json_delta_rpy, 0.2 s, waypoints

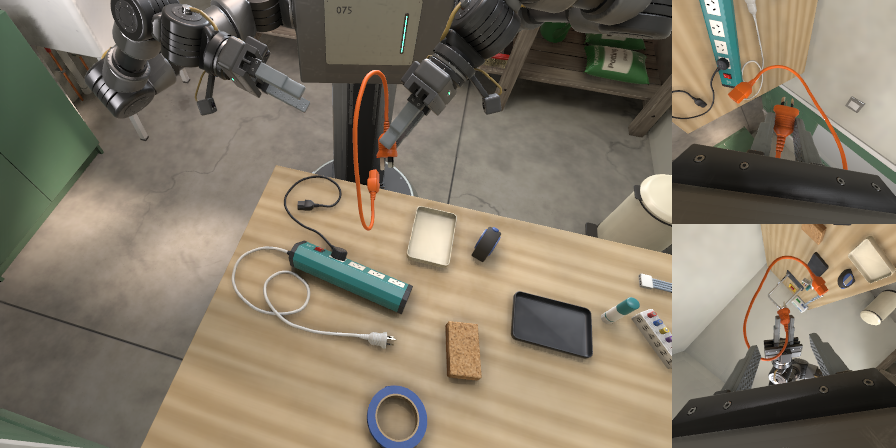R 502 -128 1223, 38 89 -25, -55 0 -84, 69. L 557 21 1188, 48 -58 -65, 59 -33 73, 26. Base. Camera 1014 -47 1667, -53 -3 -85, -4 100 -1

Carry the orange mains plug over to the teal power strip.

{"right": {"position": {"x": 20.9, "y": -15.3, "z": -22.9}, "rotation": {"roll": -4.7, "pitch": -7.8, "yaw": 6.4}, "grip": 0.67}, "left": {"position": {"x": -0.4, "y": 3.7, "z": -9.6}, "rotation": {"roll": 6.7, "pitch": -0.1, "yaw": -8.0}, "grip": 0.00}, "base": {"forward": 0.1, "left": 0.0, "turn_left": 0.0}}
